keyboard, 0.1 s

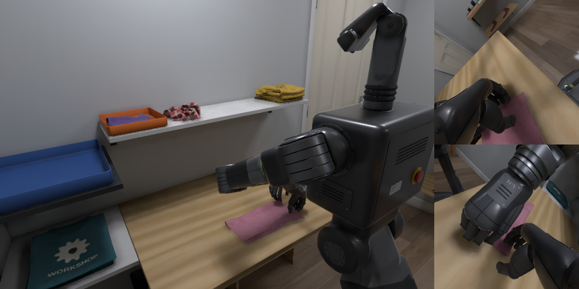R 295 670 1026, 10 99 7, -76 12 -63, 44, tips 15 17 125, 21 76 126, 4 76 125, -13 77 122, -28 78 109. L 323 684 932, -16 99 -3, -85 -15 -51, 34, tips 15 -23 124, 21 -71 126, 4 -72 125, -13 -72 122, -27 -74 109. Base. Camera 1493, -2 35 94, 100 5 0

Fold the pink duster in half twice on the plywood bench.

L> f2
